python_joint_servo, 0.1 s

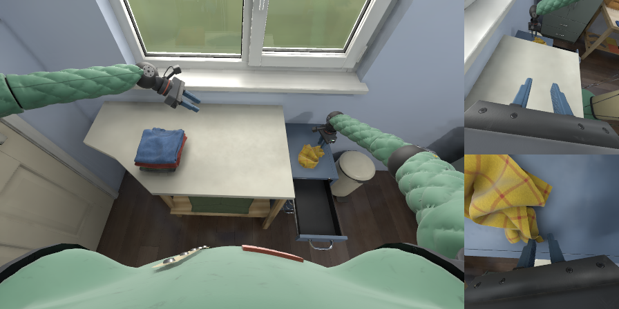R joints 46 35 -69 40 71 -62 -98, 828 -540 647, -6 -1 -100, 98 20 -6, 24. L joints 74 53 -96 103 123 -42 -67, 740 143 1056, -2 -76 -65, -100 3 0, 38. Torso joints 893. Base. Head 0 57. Camera 136 0 1638, 53 0 -85, 0 -100 0
right.servo_j([0.798, 0.619, -1.211, 0.703, 1.245, -1.075, -1.717])
right.gripper.move(0.024)
left.servo_j([1.298, 0.931, -1.679, 1.790, 2.149, -0.733, -1.174])
left.gripper.move(0.038)
torso.move(0.893)
base.move(0.000, 0.000, 0.000)
head.move(-0.002, 1.001)

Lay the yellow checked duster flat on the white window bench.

right.servo_j([0.793, 0.617, -1.212, 0.700, 1.242, -1.060, -1.753])
head.move(0.000, 1.000)
